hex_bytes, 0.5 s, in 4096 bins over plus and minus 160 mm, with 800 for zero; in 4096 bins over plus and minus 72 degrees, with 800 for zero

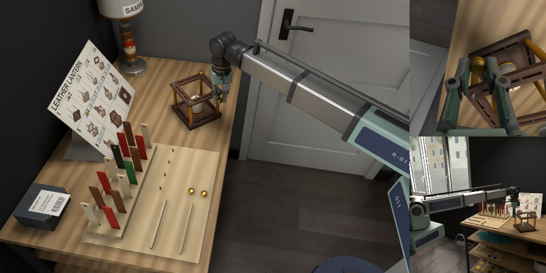R 65 758 893, 0 100 0, -99 0 -17, 22. Base. Camera 917, 1 74 68, 100 -1 0

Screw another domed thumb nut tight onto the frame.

59A7757838097FD649E01800800800
